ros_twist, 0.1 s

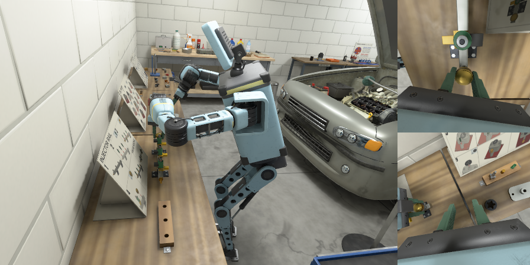R 452 -62 196, 50 1 -87, 2 -100 0, 40. L 484 130 83, 0 -1 -100, 100 0 0, 35. Base. Camera 224 1304 729, 3 -89 -45, -99 -8 8

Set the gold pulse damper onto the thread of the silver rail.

right_twist: {linear: {x: 0.000, y: 0.000, z: 0.000}, angular: {x: 0.00, y: 0.00, z: 0.00}}
right_gripper: {position: 0.040}
left_twist: {linear: {x: 0.003, y: 0.001, z: -0.022}, angular: {x: 0.00, y: 0.00, z: 0.00}}
left_gripper: {position: 0.000}
cmd_vel: {linear: {x: 0.000, y: 0.000}, angular: {z: 0.00}}
